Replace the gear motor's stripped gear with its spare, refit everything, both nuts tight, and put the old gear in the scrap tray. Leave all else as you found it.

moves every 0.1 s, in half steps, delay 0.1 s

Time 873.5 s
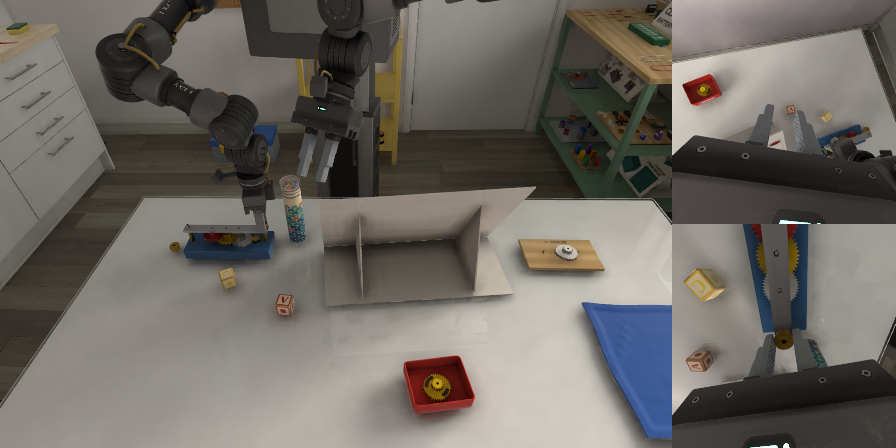C541 R449670450500600500501500600025e396574461 L486606406469581450415500553029e560528419

hold
R501500502500504500500
R501500502500494500500
R501500502500456500500
R500500500500416500500
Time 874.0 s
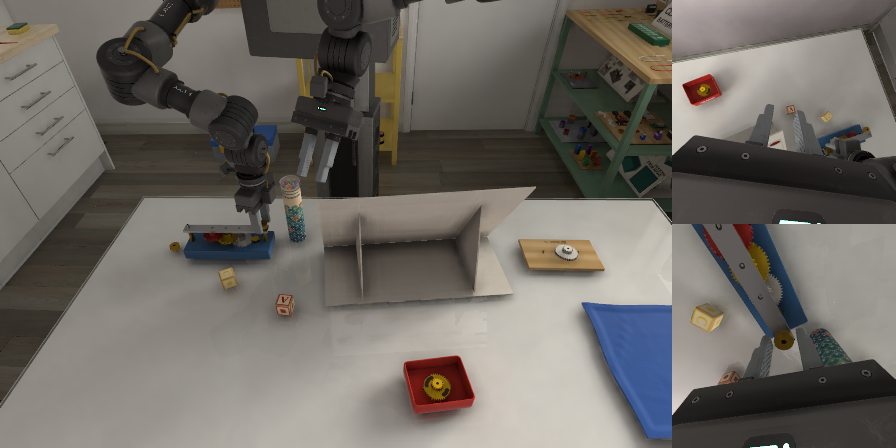C541 R449670450500600500529500596034e396576462 L486606406469581450415500553029e560528419

R500498500500394500500e506472490
R500498500500390500500
R500500500500390500500
R500500500500390500500e510474490
R500500500500390500500
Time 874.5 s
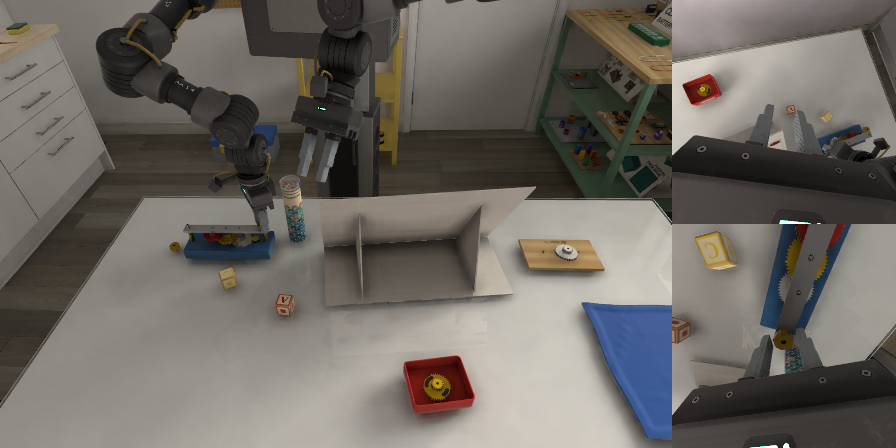C541 R449670450500600500445500584034e398570460 L486606406469581450415500553029e560528419

R500498500500398500500
R501500502502434499500
R500500500500474500500
hold
R500498500500500500488
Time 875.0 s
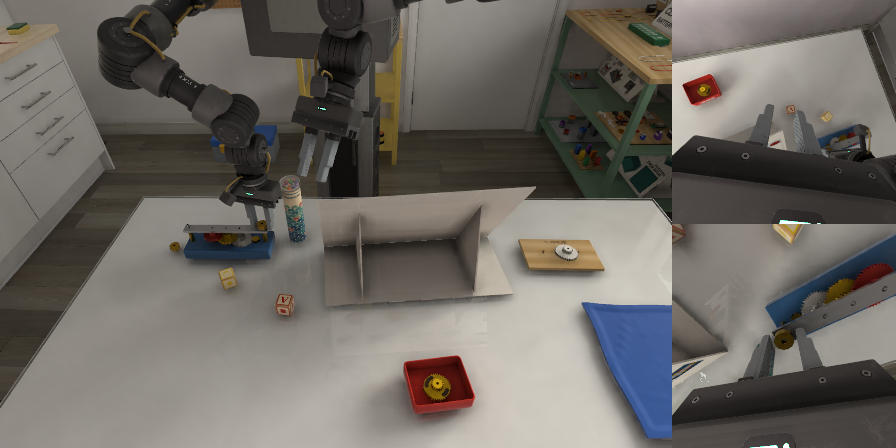C541 R449670450500600500405500530034e400566458 L487606406469581450415500553029e560528419

hold
R500500500
hold
R500500500500508500500
R500500500500544500496e495506503
